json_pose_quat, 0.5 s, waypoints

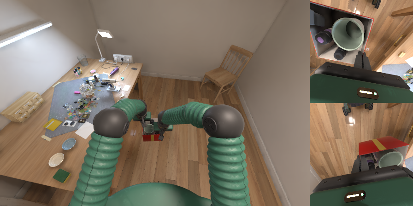R 518 -46 1019, 23 1 -97, -4 100 0, 2. L 592 84 1017, 22 1 -98, -3 100 0, 2. Base. Head 0 48. Camera 113 0 1768, 67 0 -74, 0 -100 0
{"right": {"position": [0.518, -0.046, 1.019], "rotation": [0.116, -0.018, 0.993, 0.001], "gripper": 0.002}, "left": {"position": [0.592, 0.084, 1.017], "rotation": [0.111, -0.016, 0.994, 0.002], "gripper": 0.002}, "base": [0.000, 0.000, 0.000], "head": [0.001, 0.838]}

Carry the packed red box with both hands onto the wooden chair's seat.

{"right": {"position": [0.518, -0.045, 1.019], "rotation": [0.113, -0.020, 0.993, 0.001], "gripper": 0.000}, "left": {"position": [0.592, 0.084, 1.018], "rotation": [0.113, -0.017, 0.993, 0.002], "gripper": 0.000}, "base": [0.132, -0.037, -0.013]}
